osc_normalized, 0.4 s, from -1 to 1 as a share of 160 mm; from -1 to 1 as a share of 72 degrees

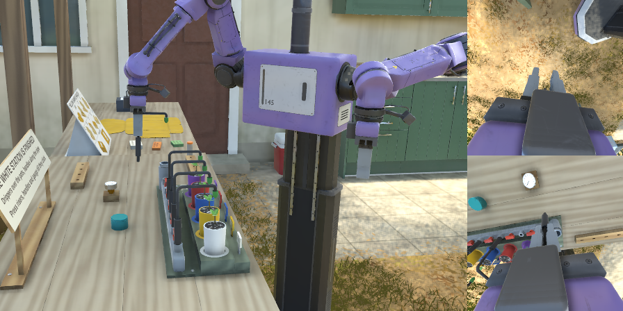R 387 -404 221, 2 -3 -100, -74 -67 1, 11. L 474 377 258, 0 0 -100, -96 -27 0, 26. Base. Camera 1622 721 626, -82 -50 -28, -53 85 2

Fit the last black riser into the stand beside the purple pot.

[0.131, 0.614, -0.060, 0.007, 0.010, 0.001, 1.00, 0.000, 0.002, -0.001, 0.000, 0.000, 0.000, 0.45, 0.000, 0.000, 0.000]
